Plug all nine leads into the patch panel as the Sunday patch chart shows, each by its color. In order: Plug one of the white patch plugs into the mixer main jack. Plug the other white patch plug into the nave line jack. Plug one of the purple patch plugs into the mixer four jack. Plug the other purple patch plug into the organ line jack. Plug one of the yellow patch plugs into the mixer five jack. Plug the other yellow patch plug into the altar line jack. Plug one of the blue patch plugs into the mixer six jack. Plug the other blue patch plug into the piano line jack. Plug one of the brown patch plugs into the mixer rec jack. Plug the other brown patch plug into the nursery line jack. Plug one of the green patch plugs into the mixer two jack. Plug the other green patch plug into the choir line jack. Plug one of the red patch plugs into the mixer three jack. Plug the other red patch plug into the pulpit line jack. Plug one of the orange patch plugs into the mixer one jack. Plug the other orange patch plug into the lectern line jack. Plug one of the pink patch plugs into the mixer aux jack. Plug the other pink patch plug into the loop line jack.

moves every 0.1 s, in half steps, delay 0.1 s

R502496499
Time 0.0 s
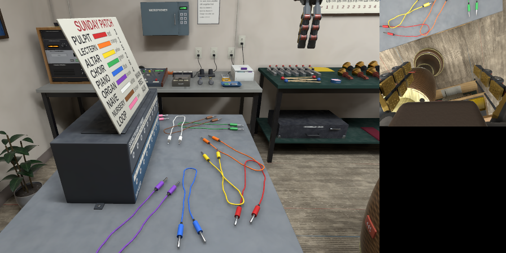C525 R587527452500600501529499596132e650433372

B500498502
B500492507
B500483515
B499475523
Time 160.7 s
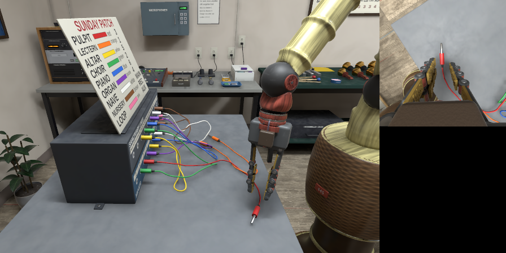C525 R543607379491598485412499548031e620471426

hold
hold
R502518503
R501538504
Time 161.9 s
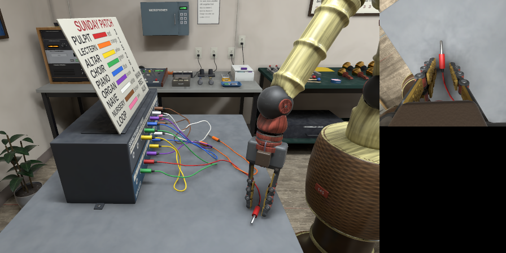C525 R542621380492599485413500549031e612477422

hold
hold
hold
R501500504
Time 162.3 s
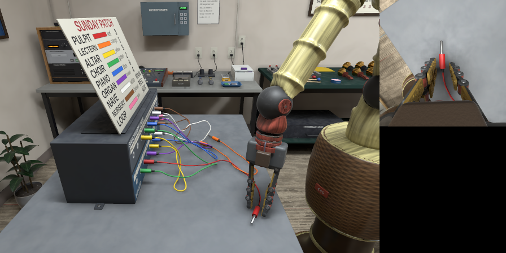C525 R543621379492599485413500549027e612477422

hold
hold
hold
hold
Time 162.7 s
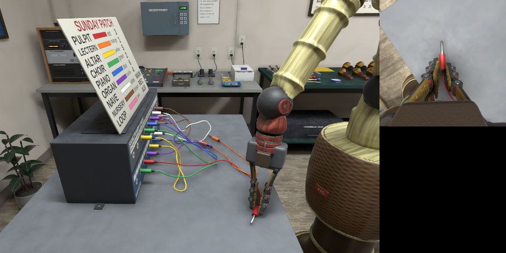C525 R542621380492599485413500549013e612477422

hold
hold
R497474502500502500500
R491450505500506500500
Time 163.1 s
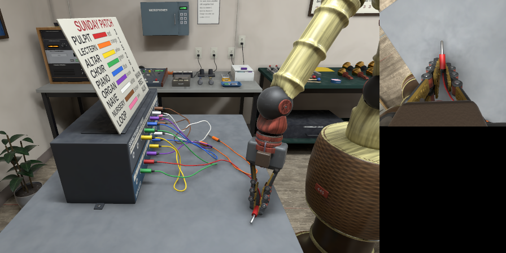C525 R543621380492599485413500549012e613476423

R464436513498520501500
R440440521500536500500
R421446526500546500500
R414450527500548500500
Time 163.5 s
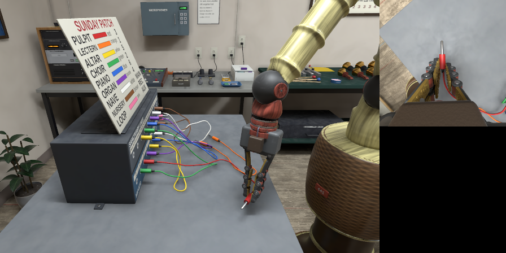C525 R533609382489599487423500564012e613473426

R416450525500548500500
R417448527501548502500
R420448527501550502500
R417450527501550502500
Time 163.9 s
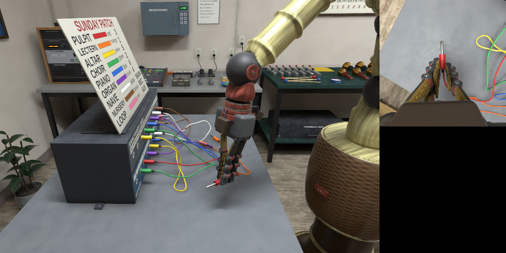C525 R515599388486599491450500587012e607475426

R415450528501548502500
R417452527501548502500
R417456524501544502500
R418466521501538502500
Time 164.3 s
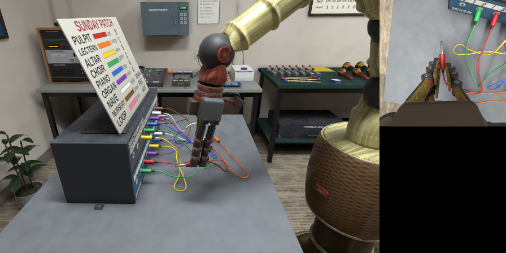C525 R497589393484599498484500599012e598479426

R422482518498526501500
R427494514500516503500
R439504510500508503500
R452506504
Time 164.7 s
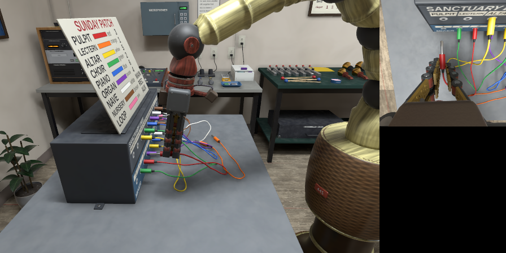C525 R480587396483599501502500600012e587487425

R474504503
hold
hold
hold
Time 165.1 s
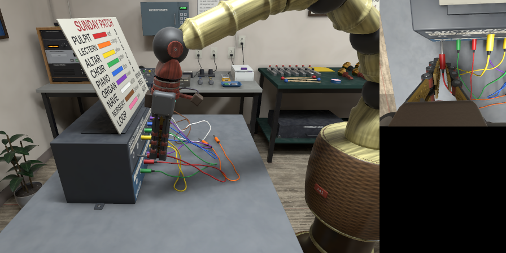C525 R475588396483598501502500600012e585490425

hold
hold
R495498504
R491496505502502499500
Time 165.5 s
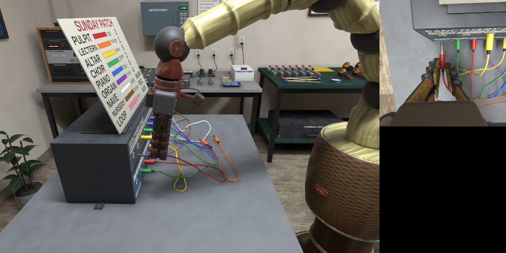C525 R475588396483598501502500600012e584490425

R488496504
R484498502
R480498503
R475496504
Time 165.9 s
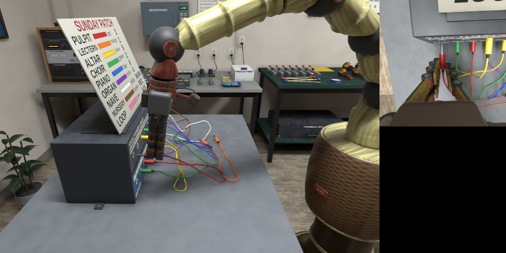C525 R472588396484599502503499600012e581494424

R472498504
R468496505
R464496506
R458496505
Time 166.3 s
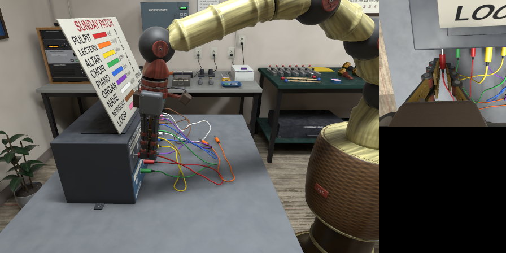C525 R468588396486599502503499600012e576500423

R460498504
R472498504
R480498503
R487498503
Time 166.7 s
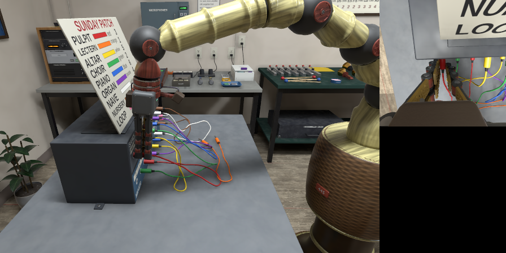C525 R465588396487599502503499600012e573504423

R494498502
R497498502
R497496502
hold
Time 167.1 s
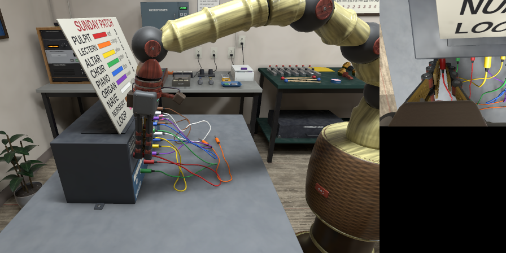C525 R465588396485599501503499600012e575501423

hold
R495496504499500506510
R495496504499500506506
hold
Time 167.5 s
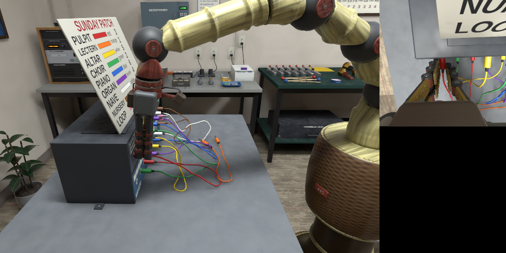C525 R465588396485599501503499600012e575500424

hold
hold
hold
R510484503
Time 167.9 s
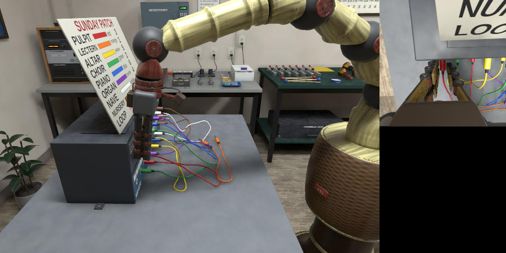C525 R464588396484599501503499600018e576500424

R516458500
R532442505500500500513
R557446514
R579454522
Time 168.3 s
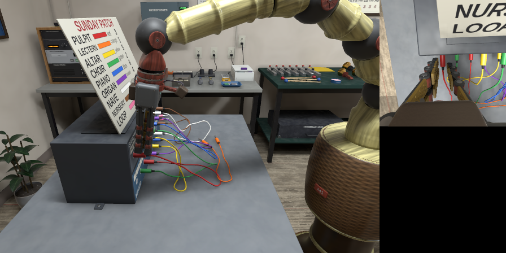C525 R469581397483599501503499600018e582491425

R594462526
R598468527
R598470527
R597470526
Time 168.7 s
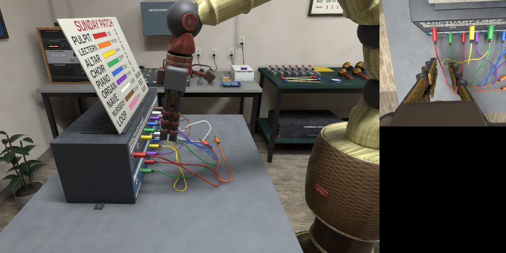C525 R488573402482598501503499600032e600476430

R597470526499500498500
R588472525
R570476521
R544486514
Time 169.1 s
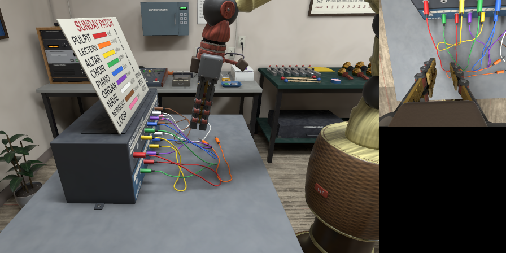C525 R507568407482598500503500600031e617466435

R518494506
hold
hold
R502496503
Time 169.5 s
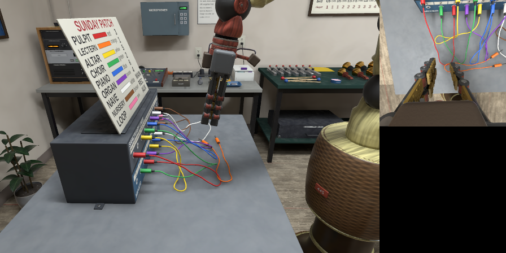C525 R510567408483599501503500600031e618466435

hold
hold
R502494503
R502494503
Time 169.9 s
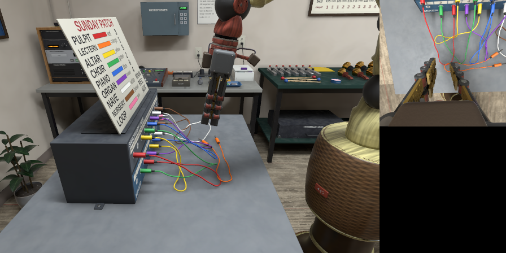C525 R511567408483599501503500600031e618465435

hold
hold
hold
B505493500
B513483500
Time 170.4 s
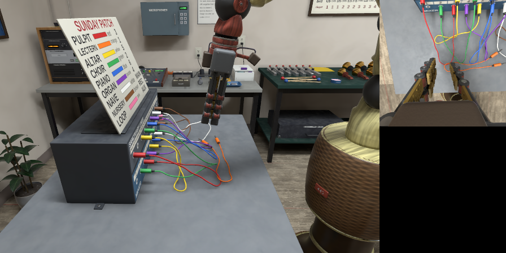C525 R511567408483599501503500600031e618465436

B520475501
B521474501
B516480500
hold
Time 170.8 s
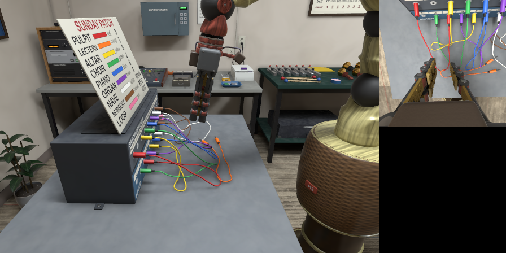C525 R499567416484599500503500600031e607465443

hold
hold
hold
R494504505
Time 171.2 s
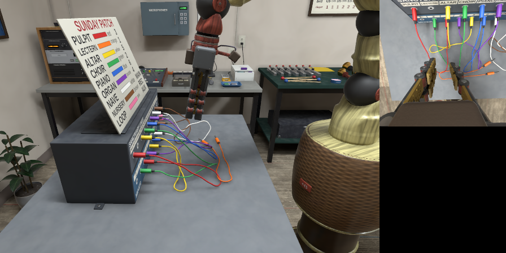C525 R500566416483598501503500600031e607465443

hold
hold
hold
hold
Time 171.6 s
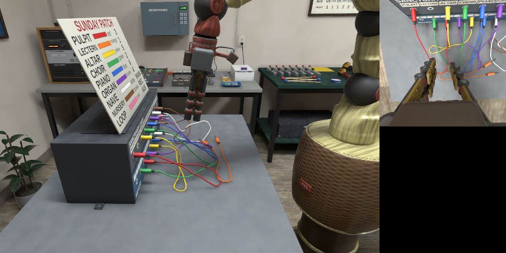C525 R499567416483599501503500600031e607465443

hold
R509514524500506500491
R514532547500512500500
R522546570500518500500
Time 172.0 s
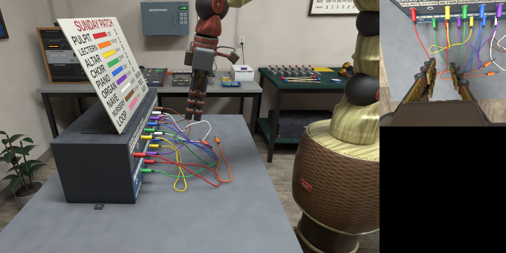C525 R500569419483599501506500600031e608465445

R526552581500524500500
R528558585500528500500
R528560585500530500500
R527560583501534502500
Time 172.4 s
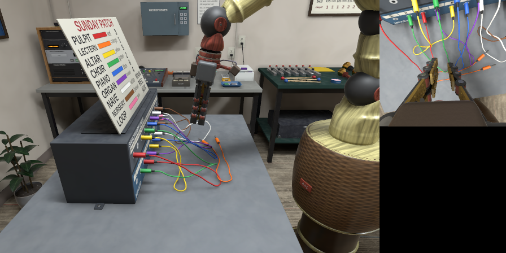C525 R505581435484599504523500597022e609466449

R527558583503538500500
R527558583502540499500
R527560583502542499500
R527560583503546500500
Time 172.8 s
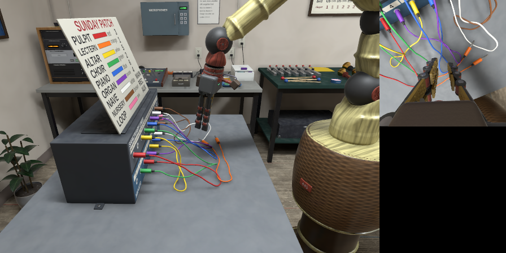C525 R510594453485599508549500587022e607468454

R527556580501548502500
R522546567501542502500
R518534549503532500500
R510516525503518500500
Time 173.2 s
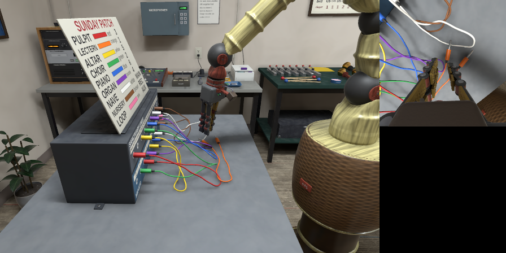C525 R514606468488599512574501568022e603471458

hold
hold
hold
hold
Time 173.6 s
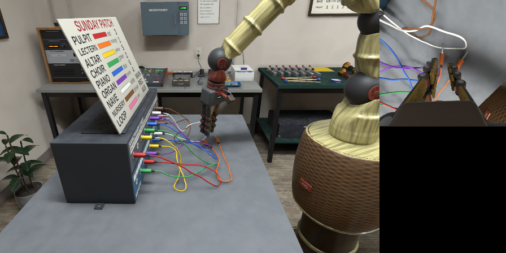C525 R515607470489598514577500564022e603471458

hold
R502498499
R500498497
R500498497
hold
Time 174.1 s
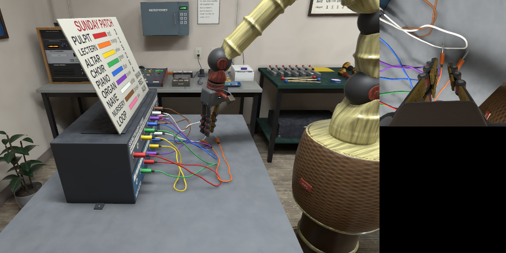C525 R515607470489598514577500564022e602471458

hold
R503516500491504507500
R503536500481508518500
R504548502479510522500
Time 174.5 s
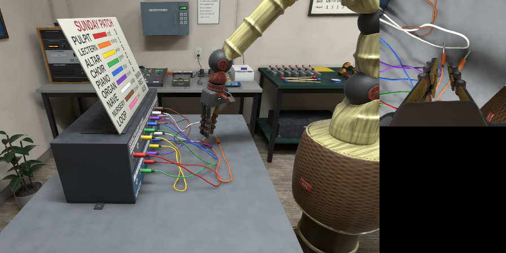C525 R515611470484598508578508562022e603472459

R504546505483510521500
R502540503490508513500
R503532500
R502516499
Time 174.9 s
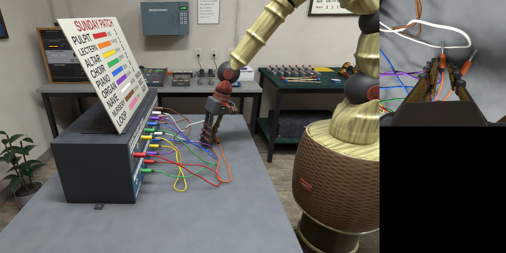C525 R515620470475597501580520556022e601474462

hold
hold
R503502500500500500478
hold
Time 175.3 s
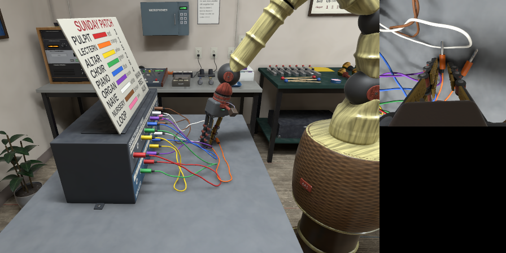C525 R515621470475597501580520556022e600475462

hold
hold
R502502499
hold
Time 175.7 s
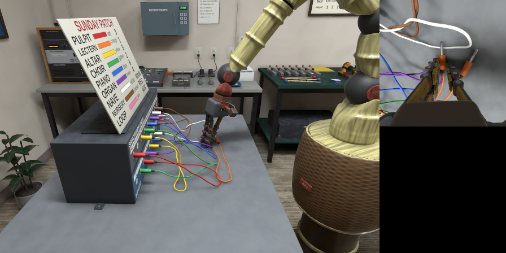C525 R515621470475597501580520556014e600475462

hold
hold
hold
hold
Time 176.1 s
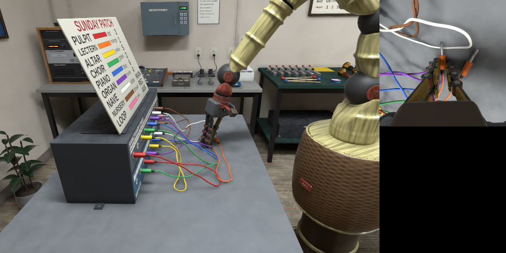C525 R515621470475597501580520556013e600475462

R508480491
R514454482
R510422484502496499500
R505402486502494496500
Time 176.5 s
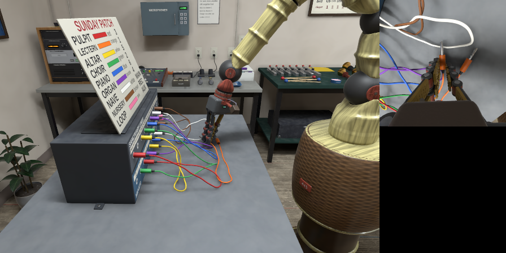C525 R517613468475597501580520557012e607471460

R491392479502492493500
R482396464505488491500
R473408443509484488500
R466420428509482488500
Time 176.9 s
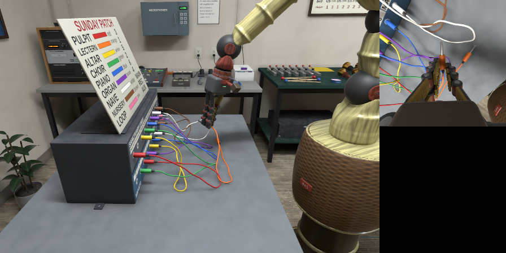C525 R514594462479598503577515563012e613466458

R462434416510480487500
R461444408510480487500
R459454402510478487500
R458460401511476489500
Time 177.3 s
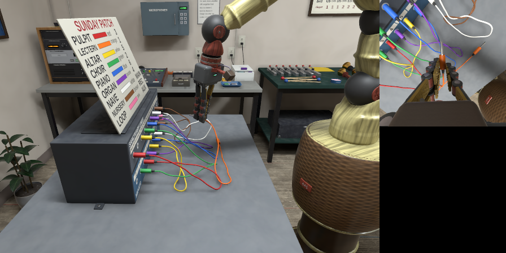C525 R505580441489599509566501575012e606466449

R457470399514474486500
R455480398517472486500
R454492396519470488500
R457502397521468488500
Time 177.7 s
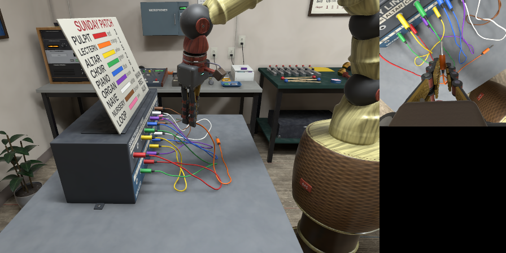C525 R495576420495598520549485586012e593474437

R460512397524466489500
R458522398525464490500
R459528400527464492500
R460534404528464493500
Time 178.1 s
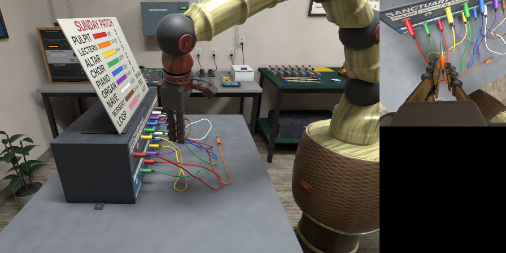C525 R486580397496593538525465590012e580489419

R460546417528464496500
R463558437524466499500
R474570480516478500500
R483574521506490501500
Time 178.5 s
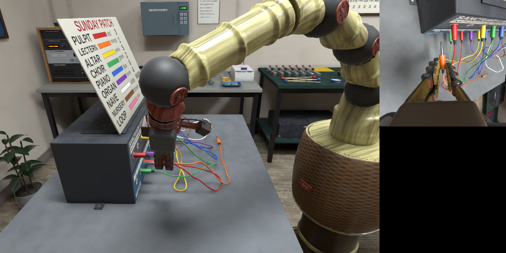C525 R479592383489585552505448586013e572506404

R489574547
R490570551498498501500
R488562543
R489548531
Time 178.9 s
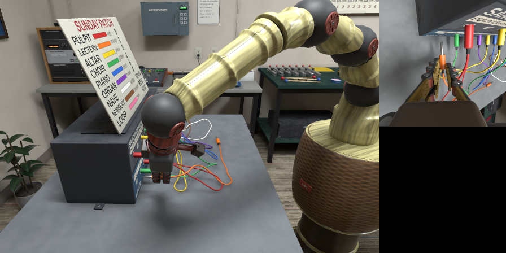C525 R476607392488585552504448586012e569510407

R492526519
hold
hold
hold
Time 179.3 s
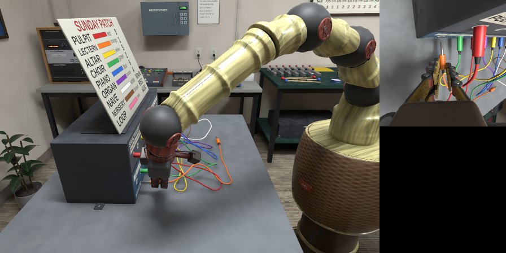C525 R475611394488585552504448586012e568511407

R502498503
hold
R502498506
R502498506
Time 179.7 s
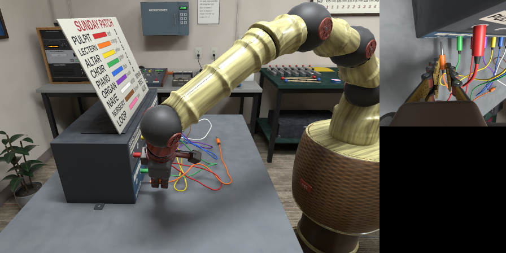C525 R475611394488585552504448586012e568511408

hold
hold
hold
R500494500
R499490498
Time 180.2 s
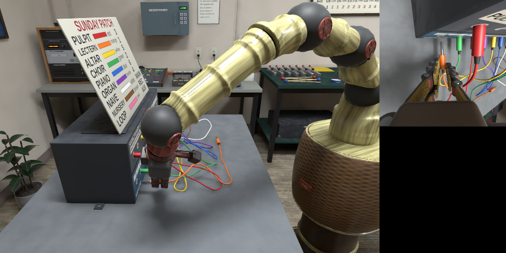C525 R475611394488585552504448586012e568511408

R496492498
R493494501
R490496503
R485494504
